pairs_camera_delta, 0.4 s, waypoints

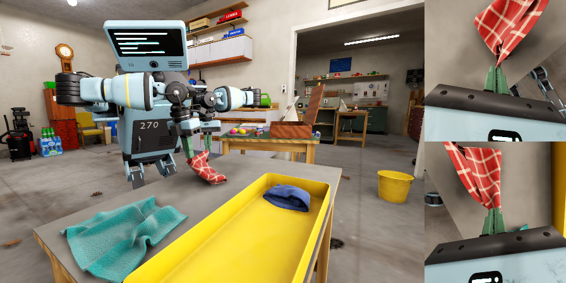R -78 43 695, 17 95 26, 77 3 -64, 1. L -16 32 876, 5 100 7, -99 4 13, 2. Base. Camera 302, -2 -98 -18

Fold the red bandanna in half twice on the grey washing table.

R: position x=-2 y=-48 z=-34 rotation rx=-4.2 ry=-1.2 rz=-3.2 grip=+1 | L: position x=+39 y=-64 z=-25 rotation rx=-2.8 ry=+15.7 rz=-2.2 grip=-2 | base forward=+0 left=+0 turn_left=+0.0
